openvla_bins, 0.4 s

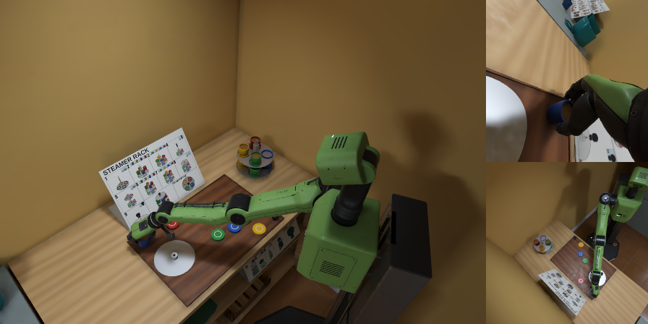R -407 311 1409, -16 46 88, -94 21 -28, 45, tips 15 16 124, 24 75 125, 6 76 125, -10 40 62. Base. Camera 1259, 4 -73 -69

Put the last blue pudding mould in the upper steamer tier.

128 127 127 128 128 128 80 128 128 128 127 128 127 128 128 128 128 129 125 128 128 128
